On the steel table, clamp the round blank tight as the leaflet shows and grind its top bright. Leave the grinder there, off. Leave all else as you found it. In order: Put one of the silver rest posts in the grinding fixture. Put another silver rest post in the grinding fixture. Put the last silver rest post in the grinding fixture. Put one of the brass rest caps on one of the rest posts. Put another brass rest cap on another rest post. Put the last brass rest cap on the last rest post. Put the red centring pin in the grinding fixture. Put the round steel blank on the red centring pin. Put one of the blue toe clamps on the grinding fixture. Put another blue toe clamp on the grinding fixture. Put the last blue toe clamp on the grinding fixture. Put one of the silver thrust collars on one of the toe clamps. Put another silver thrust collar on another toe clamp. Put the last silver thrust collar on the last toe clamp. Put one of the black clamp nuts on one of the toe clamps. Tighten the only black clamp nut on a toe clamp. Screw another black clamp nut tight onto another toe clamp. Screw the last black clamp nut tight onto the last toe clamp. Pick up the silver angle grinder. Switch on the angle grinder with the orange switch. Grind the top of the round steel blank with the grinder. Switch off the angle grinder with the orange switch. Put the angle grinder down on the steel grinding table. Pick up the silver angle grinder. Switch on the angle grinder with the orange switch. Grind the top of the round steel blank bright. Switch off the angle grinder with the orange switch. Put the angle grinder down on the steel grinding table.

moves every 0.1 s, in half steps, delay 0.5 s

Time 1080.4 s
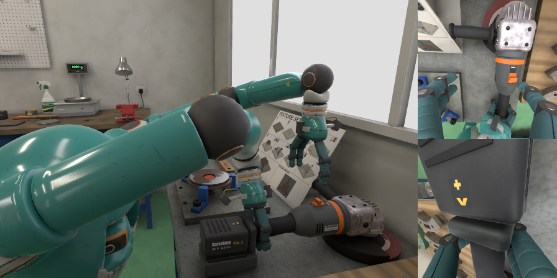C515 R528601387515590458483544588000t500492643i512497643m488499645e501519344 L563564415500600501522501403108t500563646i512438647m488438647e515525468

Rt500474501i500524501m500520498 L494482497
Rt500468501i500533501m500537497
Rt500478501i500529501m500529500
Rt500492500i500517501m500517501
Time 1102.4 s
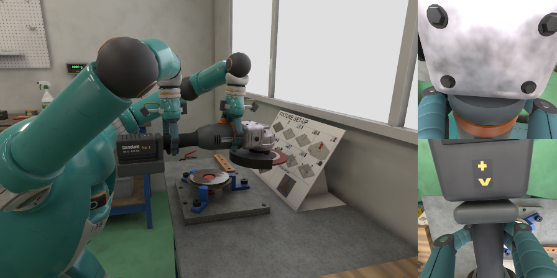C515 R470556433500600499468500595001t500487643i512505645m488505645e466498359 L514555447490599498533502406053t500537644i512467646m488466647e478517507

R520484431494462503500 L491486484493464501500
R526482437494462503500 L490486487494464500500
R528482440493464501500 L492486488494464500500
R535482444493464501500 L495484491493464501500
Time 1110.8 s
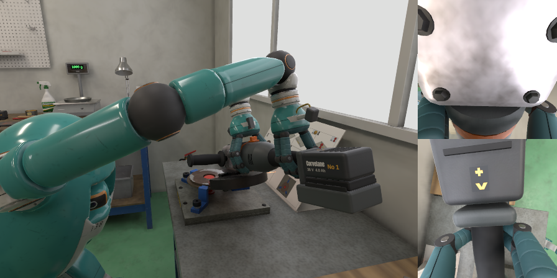C515 R547555386519595474410506457000t500488643i512504644m488503644e477516358 L529565426522591465589496544050t500534644i512467646m488466647e478518509

hold
R497482514 L501508518
R498482524 L502508528
R496482531 L500506535
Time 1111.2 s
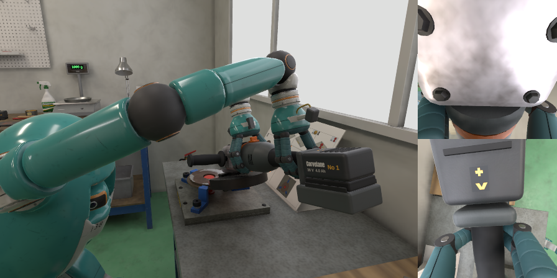C515 R547555386519595474410506457000t500488643i512504644m488503644e477515358 L529565425522591465589496544050t500534644i512467646m488466647e478518509

R494482528 L498506532
R492482524 L496506528
R490482521 L494506525
R488482522 L491508525
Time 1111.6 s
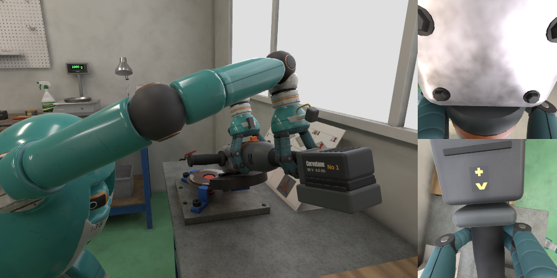C515 R548555387519595474410506457000t500488643i512504644m488503644e477516359 L530565427522591466589496545050t500534644i512467646m488466647e478518510

R487480521 L491506525
R485480519 L491506525
R485482519 L489508524e490500521
R484482518 L488508522e491502520
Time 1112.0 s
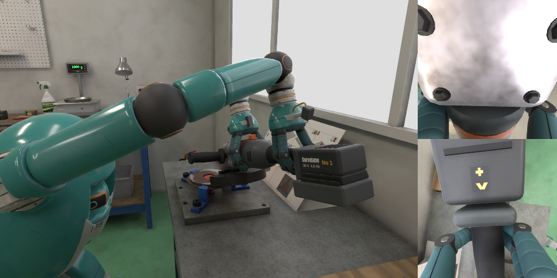C515 R547555392519595474410506457000t500488643i512504644m488503644e478516363 L529565432522591465589496544050t500534644i512467646m488466647e476518514

R483482517 L487506521e491506522
R481482515 L485506519e492508521
R480482514 L484508518e491504520
R480482514 L483506517e490500518
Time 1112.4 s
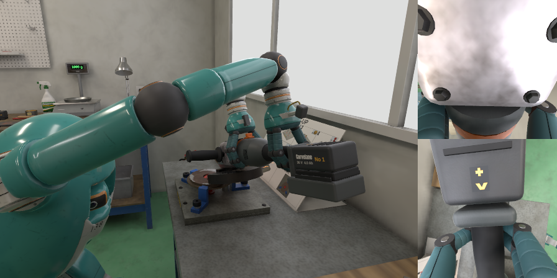C515 R545555396519595474410506457000t500488643i512504644m488503644e478515365 L527565436522591465589496544050t500534644i512467646m488466647e474518519

R478482512 L481506518e490502518
R476482512 L480508516e490502518
R473482509 L478508515e490502518
R472482508 L476506512e491504517
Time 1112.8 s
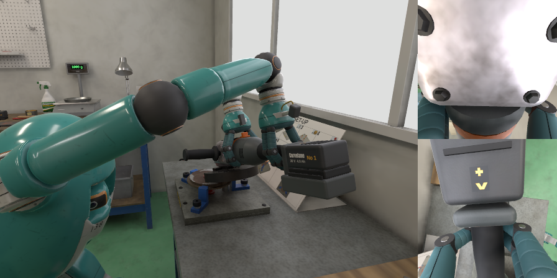C515 R543555399519595474410506457000t500488643i512504644m488503644e478515364 L525565438522591465590496544050t500534644i512467646m488466647e473518521

R472484505 L476508509e493506515
R482482495 L484506501e497502506
R492480486 L495506491e504500493
R505482479 L507506485e512502483
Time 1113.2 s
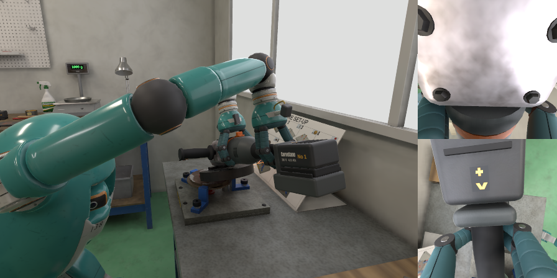C515 R538555401519595474410506457000t500488643i512504644m488503644e477514362 L520565441522591465589496544050t500534644i512467646m488466647e470517525

R513484479 L517508483e515504481
R515484486 L519508491e512506486
R510482496 L514508500e509510495
R506482500 L510506505e504508499
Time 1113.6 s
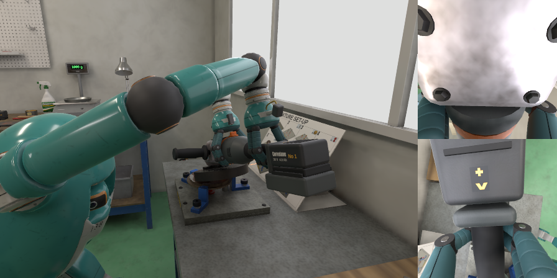C515 R535555401519595474410506457000t500488643i512504644m488503644e476513360 L517565440522591465589496545050t500534644i512467646m488466647e469517526

R506482500 L510506505e504506499
R504482499 L508508503e504506499
R506482497 L507506502e504506499
R503484497 L507508502e504506496
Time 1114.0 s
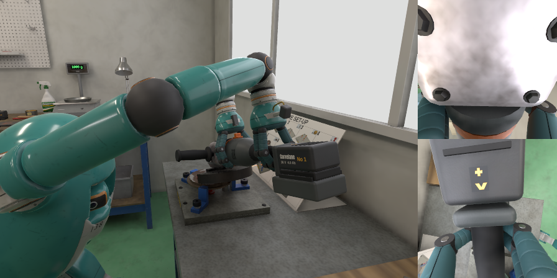C515 R538555397519595474410506457000t500488643i512504644m488503644e477514359 L520565436521591465589496544050t500534644i512467646m488466647e472517522

R503482497 L507508502e504506496
R503482497 L507506502e504504496
R502480496 L506506500e506504494
R502482496 L506508500e506508497
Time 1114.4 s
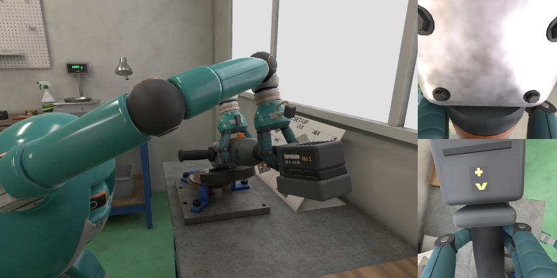C515 R540555396519595474410506457000t500488643i512504644m488503644e477514360 L522565436522591465589496544050t500534644i512467646m488466647e472517521

R503484494 L506508500e504504496
R502482496 L506508500e504504496
R500482494 L504506499e506506494
R499482493 L503506497e504508499
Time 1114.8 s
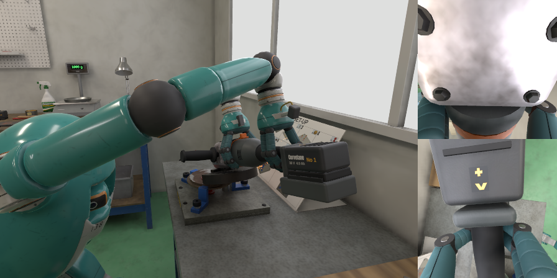C515 R542555395519595474410506457000t500488643i512504644m488503644e477514360 L524565435522591466589496544050t500534644i512467646m488466647e473517519

R499482493 L503508497e506506494
R499482493 L503506497e504504496
R499482493 L503508497e504504496
R499482493 L503508497e503504497
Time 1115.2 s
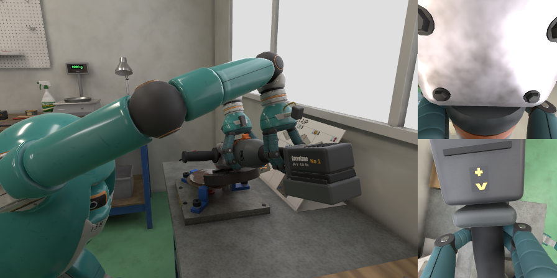C515 R543555393519595474410506457000t500488643i512504644m488503644e477515360 L525565433521591465589496544050t500534644i512467646m488466647e474517517

R497484491 L502508496e504506496
R496482490 L500508494e504506496
R495478491 L499502496e504502493
R496468496507502504500 L497482503506504503500e502490484
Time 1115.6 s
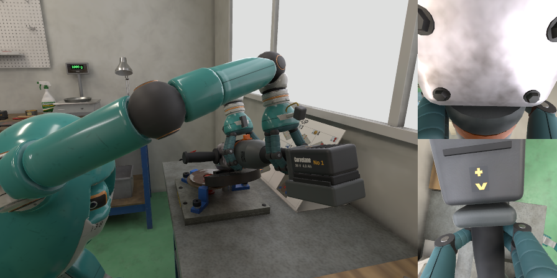C515 R544555391519595474410506457000t500488643i512504644m488503644e477515359 L526565431522591465589496544050t500534644i512467646m488466647e475517516

R497458500513502507500 L497460508510504507500e501480475
R497464500510500505500 L495460510507504504500e500486483
L493472504503504500500t500477494i500520495m500521495e499492493
Le499496499
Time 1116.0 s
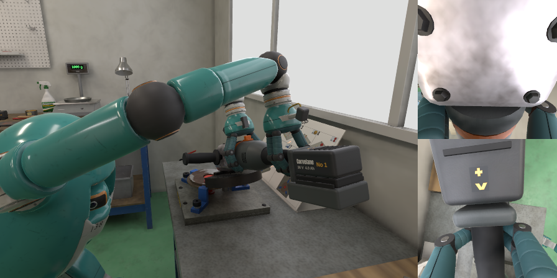C515 R544555389519595474410506457000t500488643i512504644m488503644e477515357 L526565428521591465589496544050t500534644i512467646m488466647e476517514

R496490501501500501500
hold
hold
R494490500
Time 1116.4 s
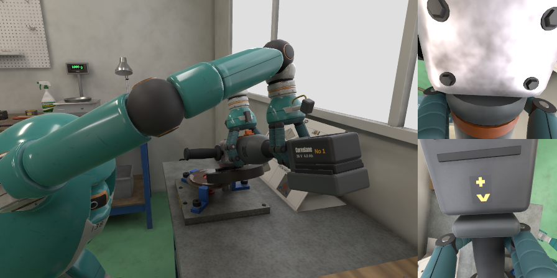C515 R544551389516596479410505458000t500491641i512501642m488502644e476514358 L526561429518594470590497544051t500535644i512468647m488467647e476515510

hold
hold
hold
hold
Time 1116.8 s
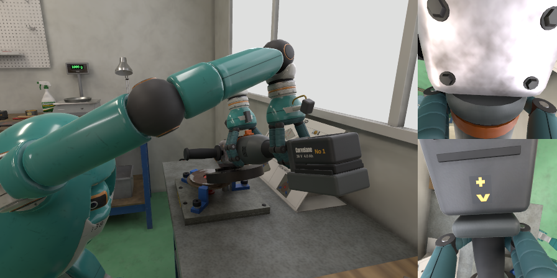C515 R544551389516596479409505458000t500491641i512501642m488502644e476514358 L526562429518594470590497544051t500535644i512468647m488467647e476515510

hold
R493490498 L492486500
R488492484 L485486487501504499500
R480492470503500500500 L478486471503504497500
